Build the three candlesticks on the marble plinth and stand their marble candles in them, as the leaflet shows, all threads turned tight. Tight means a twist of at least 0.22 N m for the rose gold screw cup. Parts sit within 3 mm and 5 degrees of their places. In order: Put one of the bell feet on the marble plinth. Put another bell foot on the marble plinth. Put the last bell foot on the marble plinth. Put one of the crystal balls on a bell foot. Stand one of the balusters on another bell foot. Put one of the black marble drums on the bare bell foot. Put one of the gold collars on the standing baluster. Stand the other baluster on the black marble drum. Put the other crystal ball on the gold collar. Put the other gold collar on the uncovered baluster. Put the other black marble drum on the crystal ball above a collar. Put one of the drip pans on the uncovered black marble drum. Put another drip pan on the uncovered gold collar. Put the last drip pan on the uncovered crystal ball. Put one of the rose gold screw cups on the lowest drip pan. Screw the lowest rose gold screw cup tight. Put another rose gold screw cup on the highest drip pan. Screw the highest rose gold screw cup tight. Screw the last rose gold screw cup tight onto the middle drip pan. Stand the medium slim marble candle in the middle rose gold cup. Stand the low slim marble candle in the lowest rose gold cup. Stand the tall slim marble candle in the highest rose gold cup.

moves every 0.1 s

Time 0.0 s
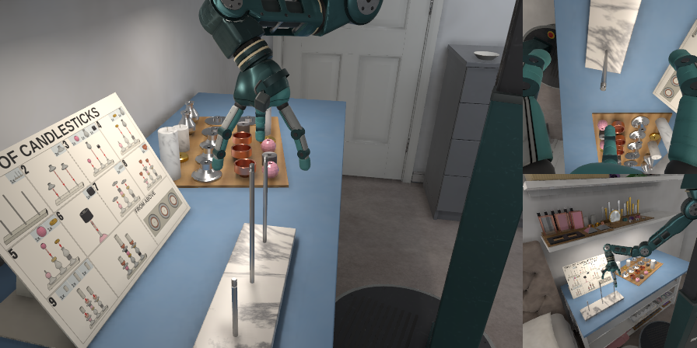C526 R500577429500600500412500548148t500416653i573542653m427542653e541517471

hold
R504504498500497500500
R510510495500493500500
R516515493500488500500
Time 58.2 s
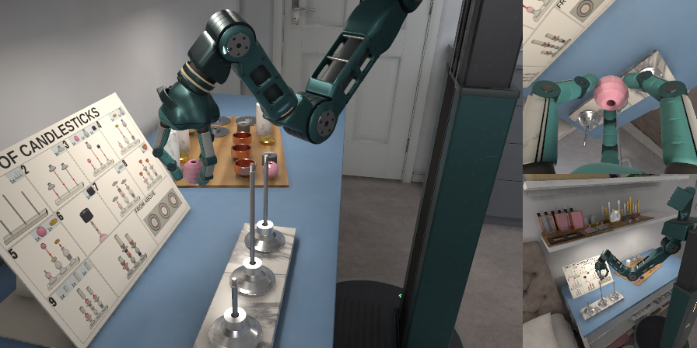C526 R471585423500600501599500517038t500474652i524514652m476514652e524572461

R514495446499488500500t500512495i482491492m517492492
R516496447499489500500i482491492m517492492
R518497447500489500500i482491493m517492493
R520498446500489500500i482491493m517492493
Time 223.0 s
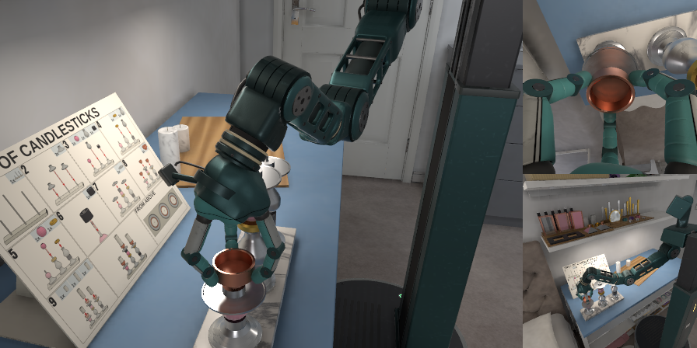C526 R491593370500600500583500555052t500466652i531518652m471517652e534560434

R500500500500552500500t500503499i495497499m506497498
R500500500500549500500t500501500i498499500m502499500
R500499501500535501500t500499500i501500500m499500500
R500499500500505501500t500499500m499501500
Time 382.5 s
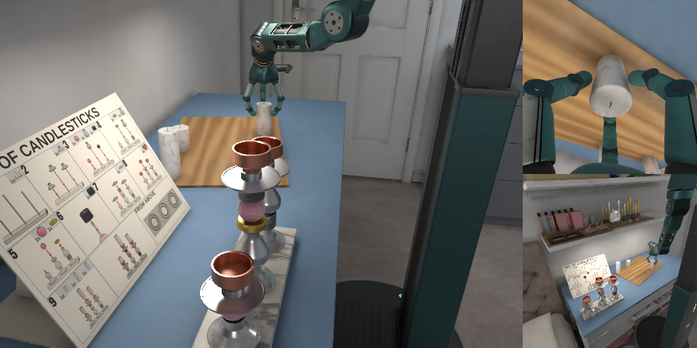C526 R501609584500600500503500400049t500468652i529517652m471517652e548533523

Rt500501500i500500501m501500500
Rt500503499i497498499m503498499
Rt500509498i490494497m509495497
R500498499t500513496i484491494m515491494
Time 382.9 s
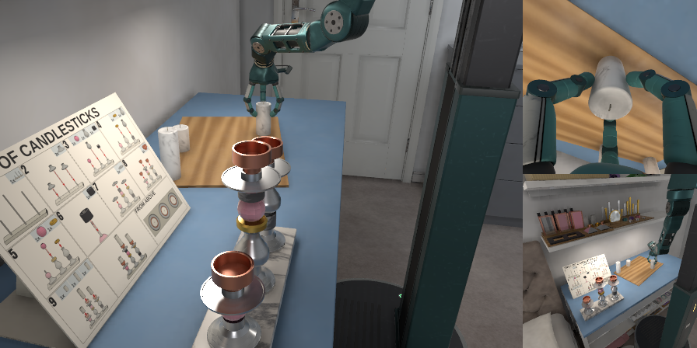C526 R501609584500600500503500400044t500470652i527516652m474515652e548533523

R500487495500498500500t500513496i484491494m516491494
R499474490501496500500
R499466477501491500500
R500464464501486500500
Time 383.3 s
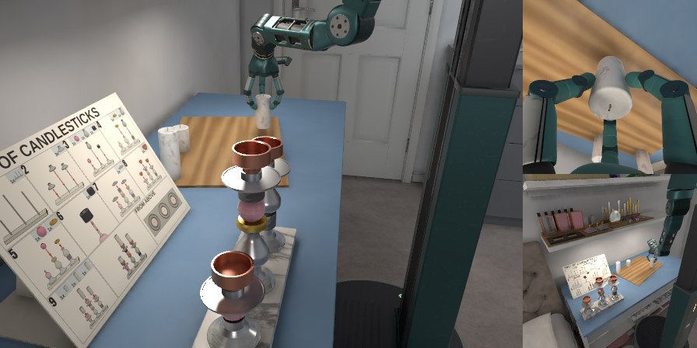C526 R501601579500600501509501400042t500471652i526515652m475515652e552536518

R500466455501483500500
R500468453501481500500
R500471452501481500500
R500473451501481500500
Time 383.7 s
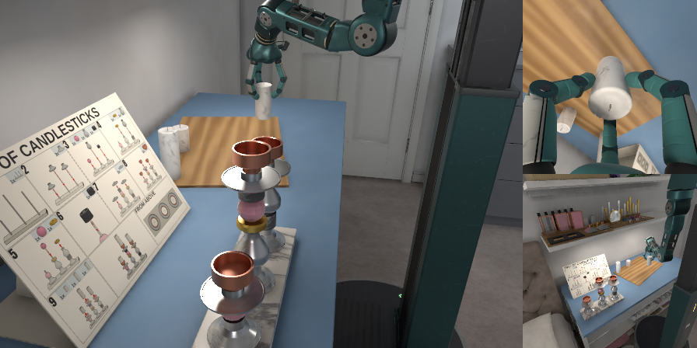C526 R501587560499600504535504406042t500471652i526515652m475515652e563538507

R500475449501481500500
R501476448501481500500
R502478448501482500500
R502479449501483500500
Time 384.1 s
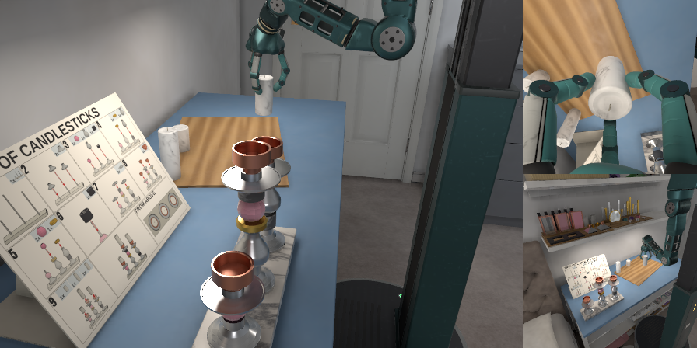C526 R501577539498600506558506419042t500471652i526515652m475515652e573539501

R501479448500483501500
R502479447500482501500
R502479448500482501500
R502479448500482500500
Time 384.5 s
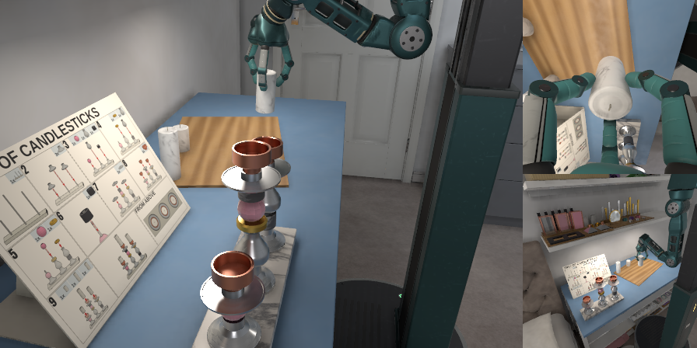C526 R502568517495600507577508437042t500471652i526515652m475515652e579538503

R501478448500482500500
R500477448500482501500
R500476449500482501500
R500475450500482501500
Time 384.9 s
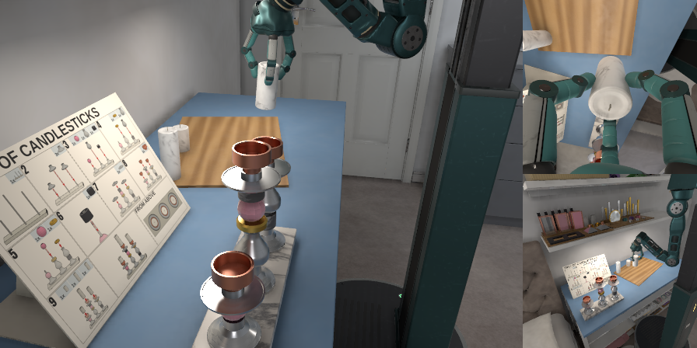C526 R503558496492599507591510459042t500471652i526515652m475515652e575539505

R500475449500482501500
R499475448500482501500
R499476447500482501500
R499478446500482501500
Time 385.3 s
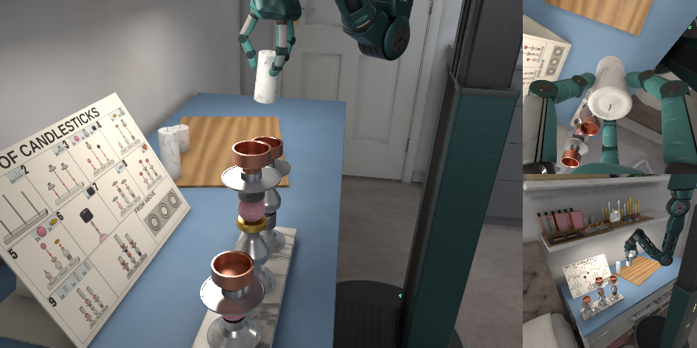C526 R503548474489599506598512484042t500471652i526515652m475515652e564539498

R500482446501482501500
R501485445500481501500
R502491446500481501500
R502497447500481502500
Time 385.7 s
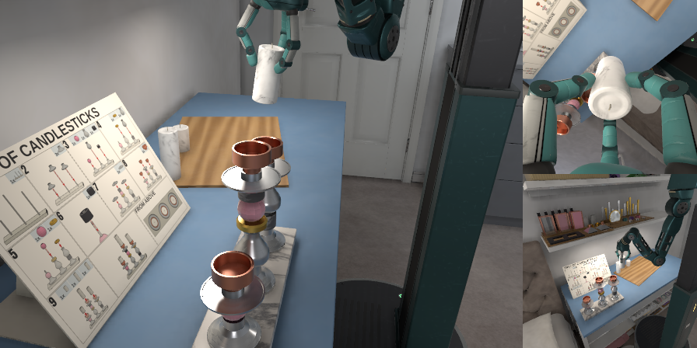C526 R504542452486599504598514511042t500471652i526515652m475515652e557536486

R502504448500482502500
R502510450499483502500
R502516463499487501500
R501518478499492501500
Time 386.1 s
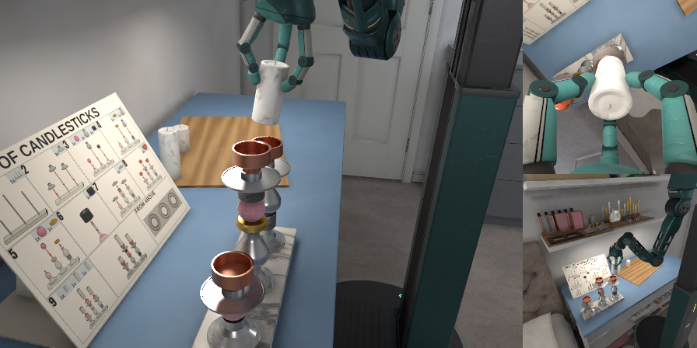C526 R505546432483599501593516534042t500471652i526515652m475515652e557535480

R500512491
R500504498499499500500
hold
hold
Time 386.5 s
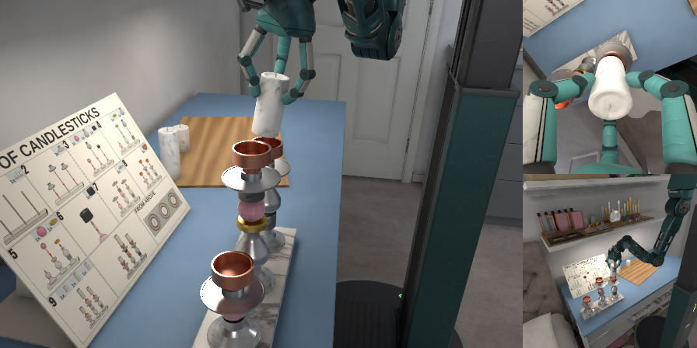C526 R504549429483598499592516537042t500471652i526515652m475515652e557535481

R500500500
R500502499
R501504500500500501500
R501505500
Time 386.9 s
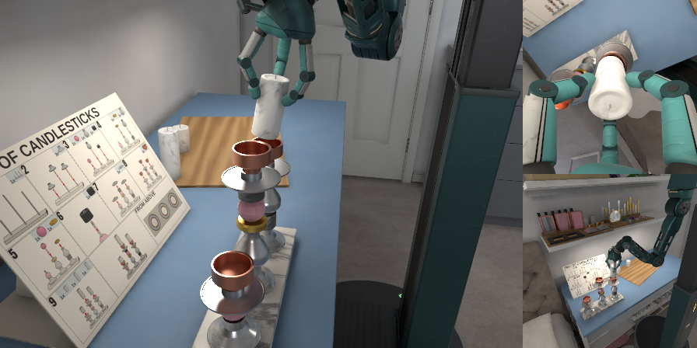C526 R504550429482598499592517536042t500471652i526515652m475515652e558535482

R501505500
R500505500
R500506500
R500506500
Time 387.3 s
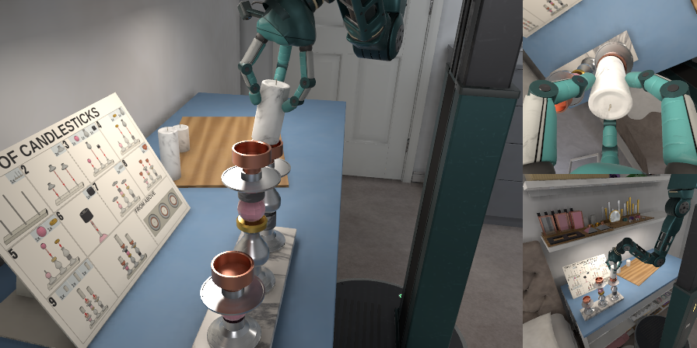C526 R505553429482598499592517536042t500471652i526515652m475515652e559536483

R501504500
R502502501500500499500t500513495i484492494m515492494
R501502501500500496500
R497503500500500495500
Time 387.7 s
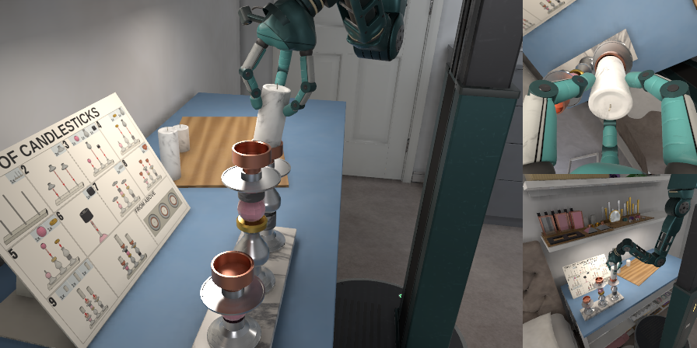C526 R505554429484599499592515537042t500471652i526515652m475515652e559536484

R495503500500500494500
R495503500500500494500
R495503500500500495500i484492494m515492494
R496503500500500495500i484492494m515492494
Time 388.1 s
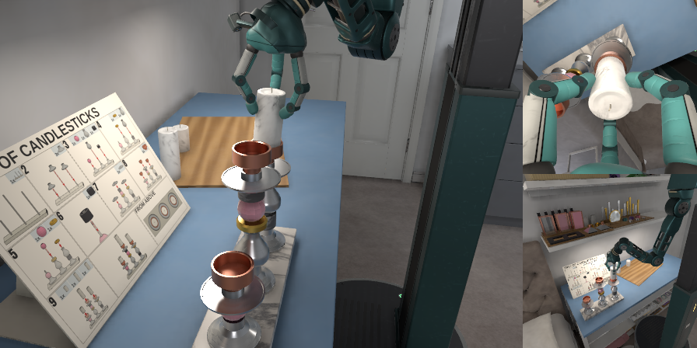C526 R503556429492600499593508537042t500471652i526515652m475515652e556535482

R497503500500500496500i484492494m515492494
R496504500500500496500i484492494m515492494
R497504500500500496500i484493494m515492494
Ri484493494m515492494
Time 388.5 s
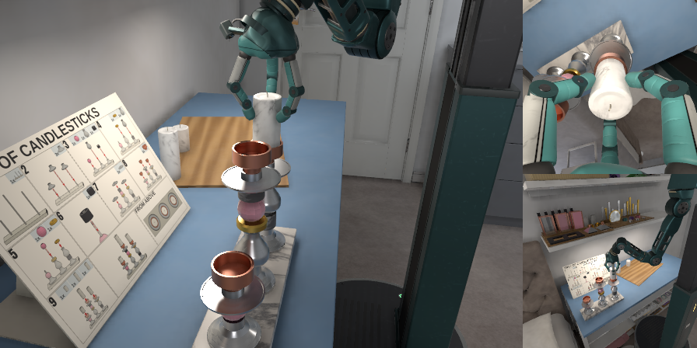C526 R502558429499600499593502537042t500471652i526515652m475515652e553534481

Ri484493494m515492494
Ri484493494m515492494
Ri484493494m516492494
Ri484493494m516492494
Rt500511496i486494495m513494495
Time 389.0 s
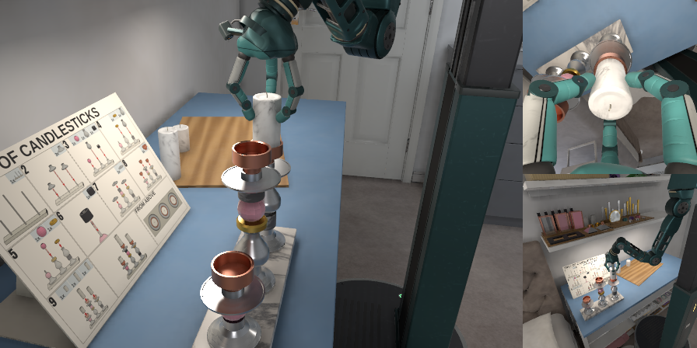C526 R502558429499600499593501537042t500471652i526515652m474515652e553534481

Rt500505498i494497498m506497498
Rt500499500i501500500m499500500
R500499500t500499500
R500498500t500498500i502501500m499501500
R500487500t500498500i502501500m498501500
R500474500t500495500i504502500m496502500
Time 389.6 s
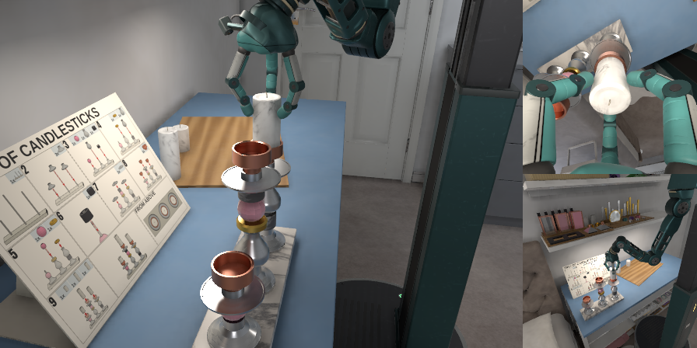C526 R502554429499600499593501537048t500468652i529517653m472516652e553534480

R498465502t500493500i505503500m494504500
R497463505500501500500m495503500
R489470517500505500500
R479483532500510501500
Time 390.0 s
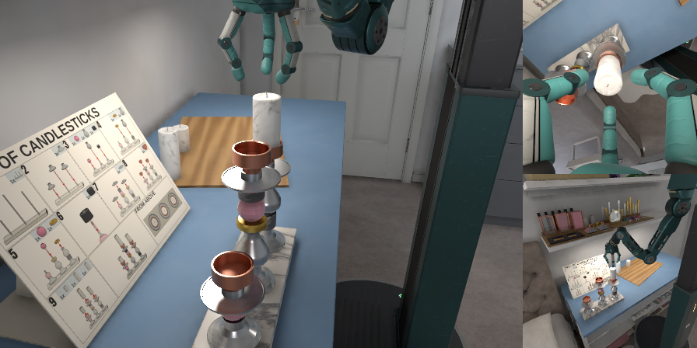C526 R499541433498600499595502532060t500461652i533519653m467519652e547531475

R474497543499513501500
R474507548499513501500
R476515548499512501500
R479521547500512501500
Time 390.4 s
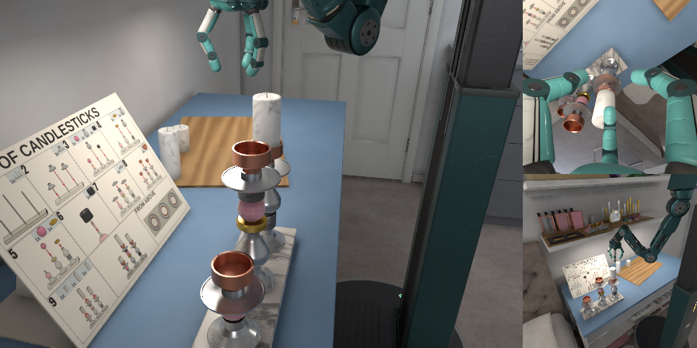C526 R488545453497600497599503514061t500461652i533519653m467519652e545533483

R483526546501512501500
R486530546501511501500
R488533546500511501500
R488533545500511501500
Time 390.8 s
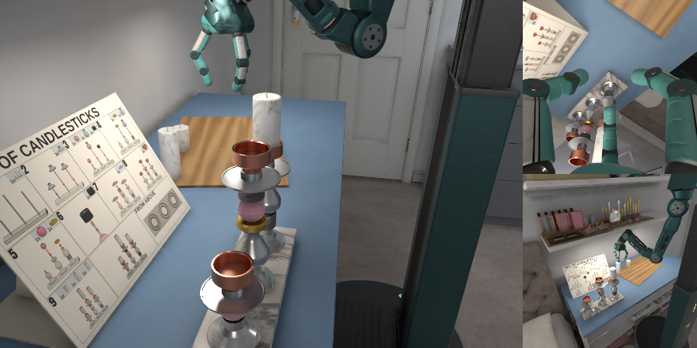C526 R482557472496600498600504497061t500461652i533519653m467519652e552536494

R488533544500510501500
R486533543501510501500
R485532543501510501500
R482530543501510501500
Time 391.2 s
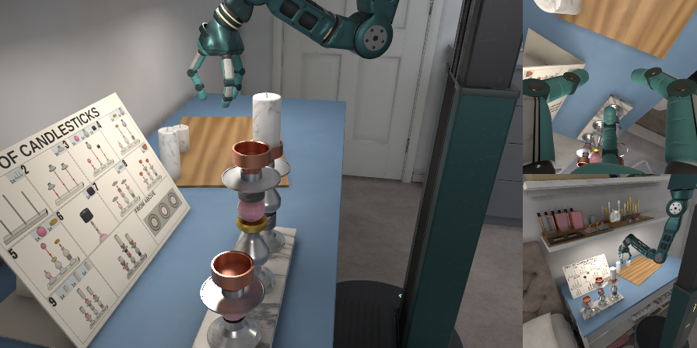C526 R476571491495600499598504483061t500461652i533519653m467519652e556538499

R480527544501510500500
R477524546501511500500
R475520546500511500500
R473516547500510501500
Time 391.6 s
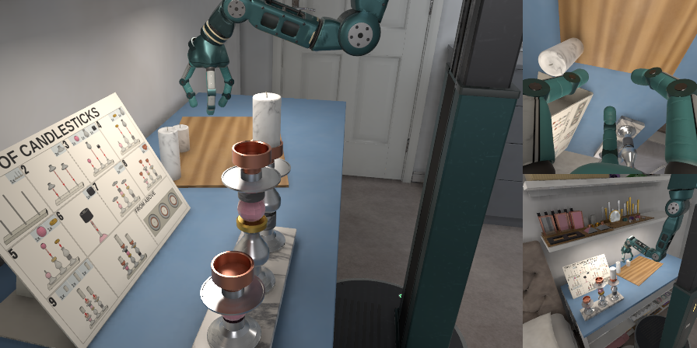C526 R466581510496600499595503468061t500461652i533519653m467519652e551537502

R472512547501510500500
R471509547501510499500
R469506548501509499500
R468503548500509499500
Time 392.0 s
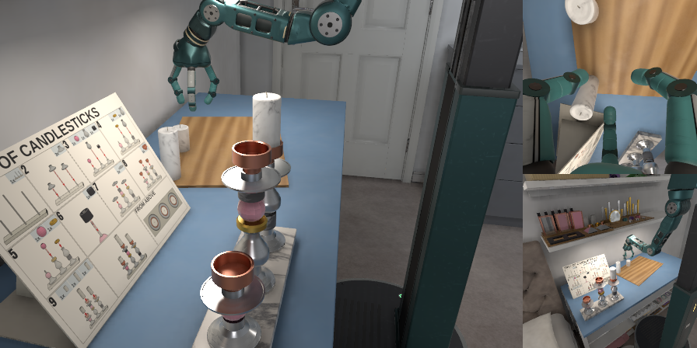C526 R454585530498600500589502455061t500461652i533519653m467519652e538532508

R469501547500509499500
R470499545500508499500
R475499537500506499500
R481498528501504499500
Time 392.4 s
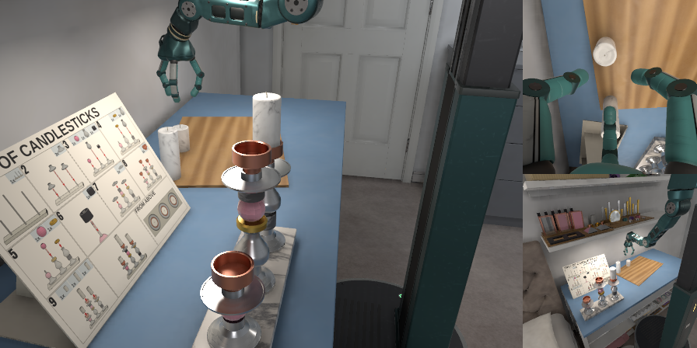C526 R443585547500600499584499446061t500461652i533519653m467519652e521522517

R489499516501502500500
hold
hold
hold
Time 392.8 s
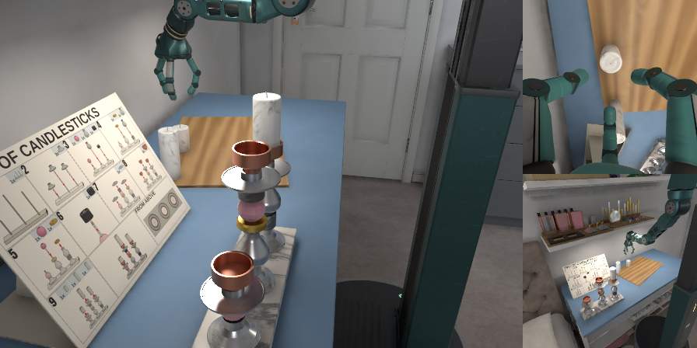C526 R441584550500600500584500445061t500461652i533519653m467519652e518519520

hold
hold
R500502500
R500507500e500506500
R500515500e500515500
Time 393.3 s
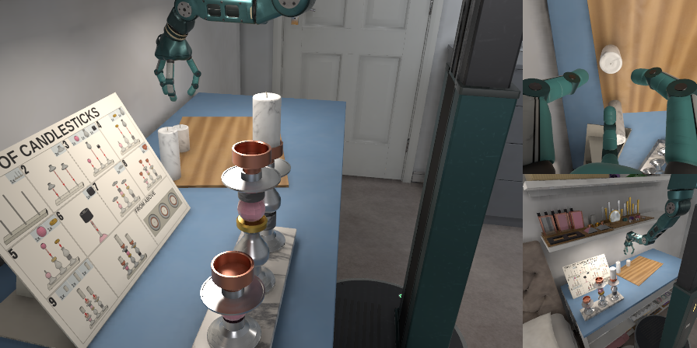C526 R441586550500600500584500445061t500461652i533519653m467519652e518520520

R500522500e500521500
R500526500e499521500
R500525500e499520500
R500522500e500520500
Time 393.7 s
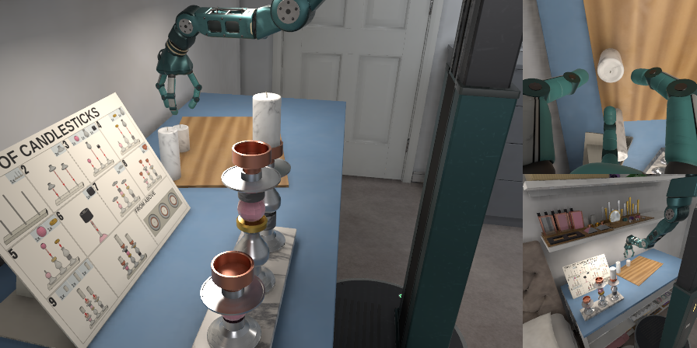C526 R441596550500600500584500445061t500461652i533519653m467519652e517528520

R500519500e500520500
R500518500e500520500
R500515500e501521500
Re501516500
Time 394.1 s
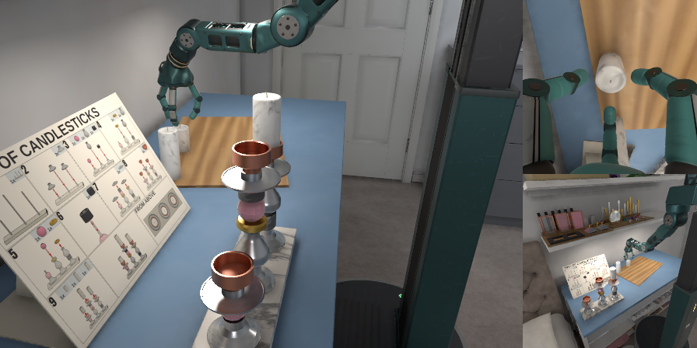C526 R441604550500600500584500445061t500461652i533519653m467519652e518537520

hold
hold
hold
hold
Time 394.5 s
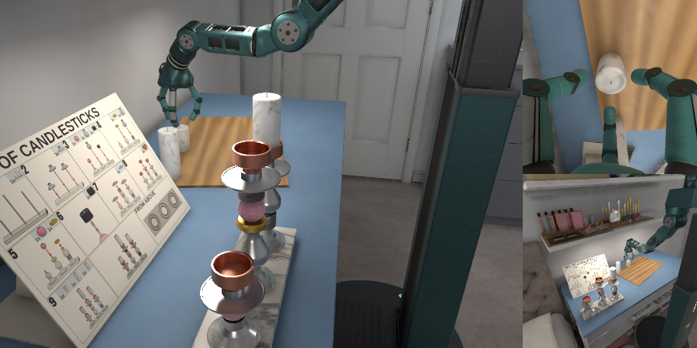C526 R441604550500600500584500445061t500461652i533519653m467519652e518539520

R501506499500501500500
R501512499
R501516499
R500517500t500502500i499499500m501499500
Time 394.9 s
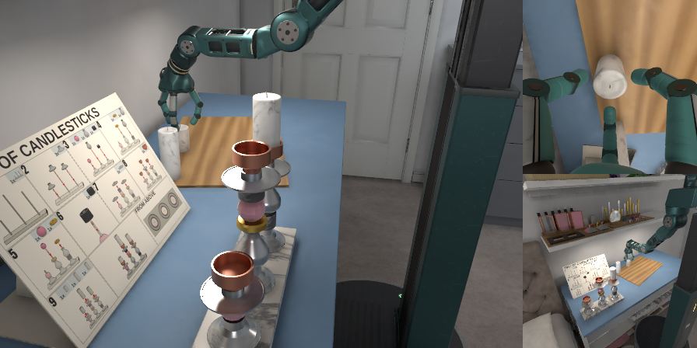C526 R441608550500600500583500444061t500461652i533519653m467519652e517538520

R500519500t500504499i495497499m504497499
R500519500t500502500i498499500m502499500
R500514500t500506500i494497500m506497500
R500510500t500510500m508495500
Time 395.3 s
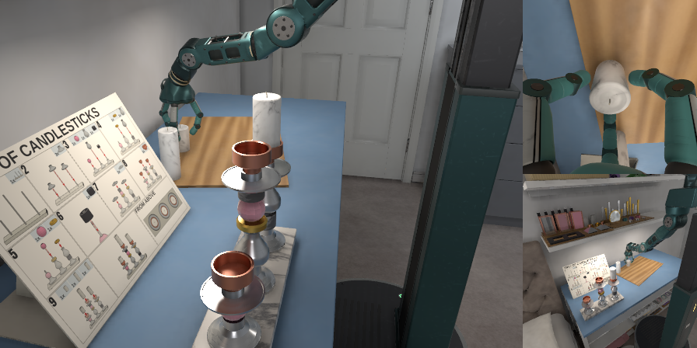C526 R441615550500600500583500444054t500465652i530518652m469518652e515536520

R500505500500500500500t500504500m505497500
Rt500505500i496498500m504498500
Rt500502499i497498499
Rt500507498i491495497m508495497
R500498500t500511496i486492494m514492494
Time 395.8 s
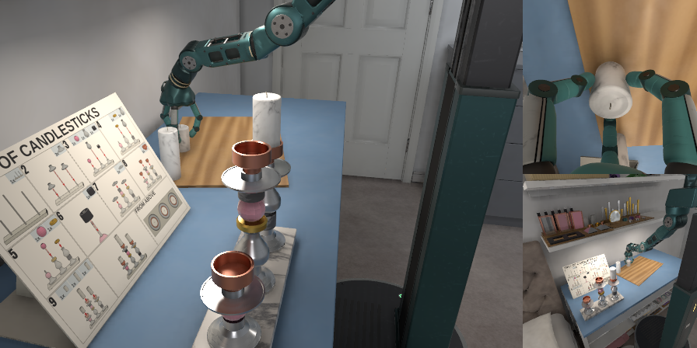C526 R441616550500600500583500444044t500470652i527516653m474515653e514535521

R501488498t500512495i485491493m516491493
R504476494500499500500t500512496i485491494m515491494
R512469482501497500500
R521468469501494500500
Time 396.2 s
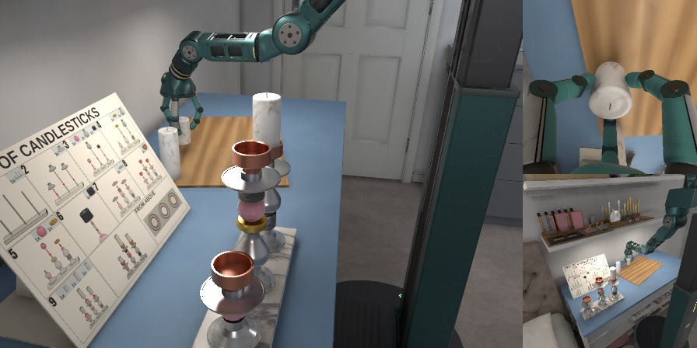C526 R443608547500600500584500446042t500471652i526515652m474515652e521541517

R526473460501492499500
R527478456501492499500
R526483454501491499500
R525486453501490500500
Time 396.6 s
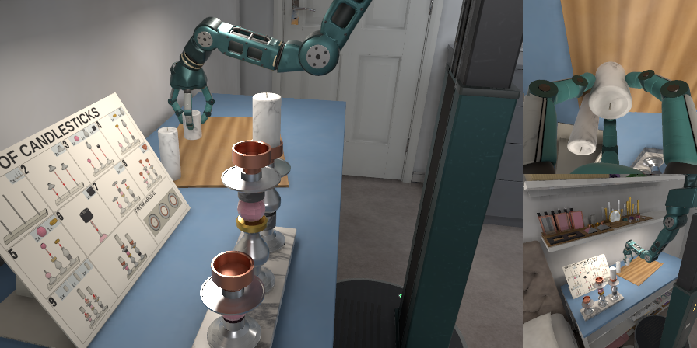C526 R454598529500600502590501456042t500471652i526515652m474515652e534550509

R523487451501488500500
R521488450501488499500
R517488448501487499500
R513488447501487499500
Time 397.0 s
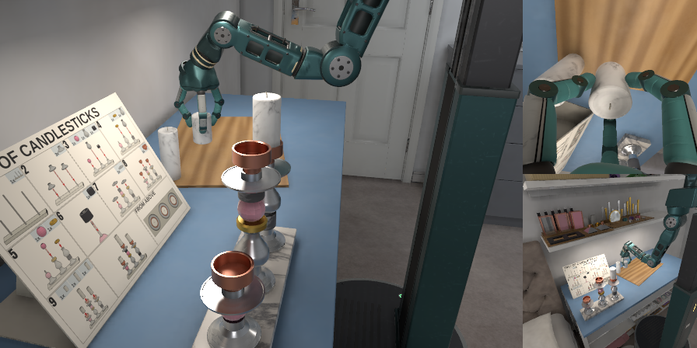C526 R463593508499600505596502472042t500471652i526515652m474515652e544554502

R509487447501486500500
R505487448501486500500
R502487447501487500500
R499487446501487500500
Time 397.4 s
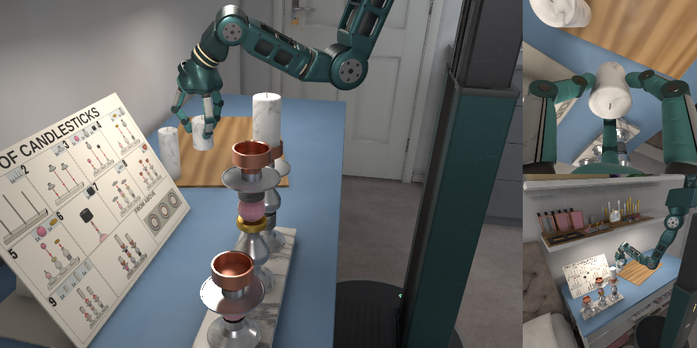C526 R466588486498600507600503492042t500471652i526515652m474515652e544554496

R497487446501487500500
R496487446500488500500
R495487446500488500500
R494487447500488500500
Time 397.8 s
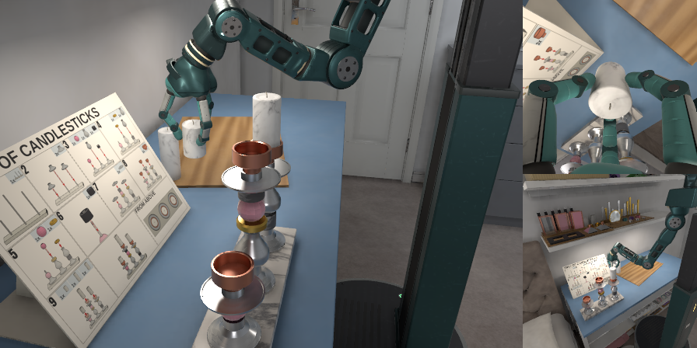C526 R464583463496600508599503510042t500471652i526515652m474515652e539551487

R495487447501489501500
R496487446501489501500
R497488446500489501500
R499488445500489501500
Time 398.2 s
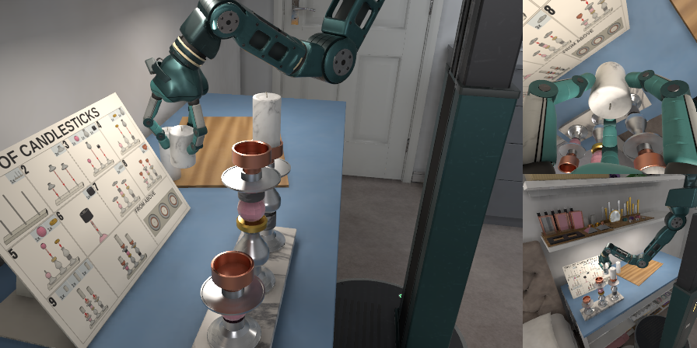C526 R462577441494599509596503526042t500471652i526515652m474515652e533545476

R501489445500489501500
R503489446500489500500
R506489447500490501500
R509490448501490501500
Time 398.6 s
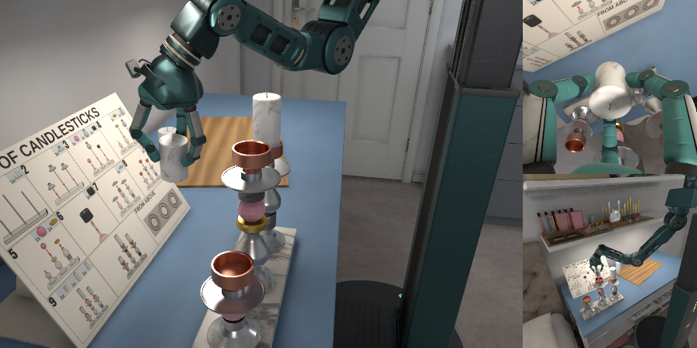C526 R463573418492599509591504541042t500471652i526515652m474515652e529537463

R513492448501490501500
R517492448500489501500
R522494450500489501500
R526495452501489501500
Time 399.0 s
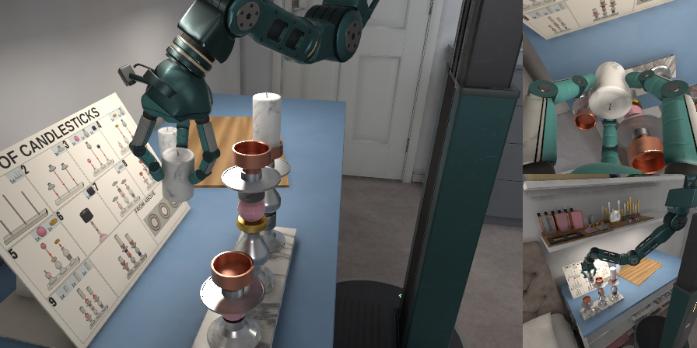C526 R470570396489599509584504555042t500471652i526515652m474515652e530529451

R531498454501490501500
R534500455500490501500
R535504460500490501500
R534508464501490501500i486492495m514490494
